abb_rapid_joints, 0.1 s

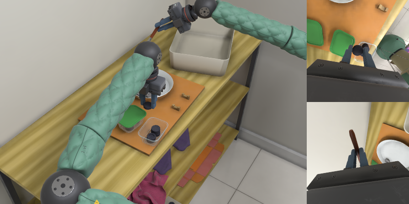R joints 91 44 -74 84 89 -47 90, 1026 -213 228, 67 55 -51, -40 -31 -86, 11. L joints 99 31 -84 97 98 -99 0, 784 48 126, 0 0 -100, -92 -40 0, 32. Torso joints 447. Camera 72 632 972, 56 -48 -67, -65 -76 0
T_ROB_R: MoveAbsJ [91.4,44.5,-73.7,83.5,89.0,-47.5,90.3], vmax, fine, tool0;
T_ROB_R: g_MoveTo 11.1;
T_ROB_L: MoveAbsJ [99.2,31.1,-84.4,97.2,98.5,-98.6,0.4], vmax, fine, tool0;
T_ROB_L: g_MoveTo 31.6;
Set_torso [447.2];

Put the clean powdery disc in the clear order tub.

T_ROB_R: MoveAbsJ [94.0,44.1,-74.8,82.6,86.3,-49.7,87.8], vmax, fine, tool0;
T_ROB_R: g_MoveTo 0.4;
T_ROB_L: MoveAbsJ [98.1,35.7,-84.7,104.9,98.3,-97.5,1.9], vmax, fine, tool0;
T_ROB_L: g_MoveTo 26.2;
Set_torso [446.2];
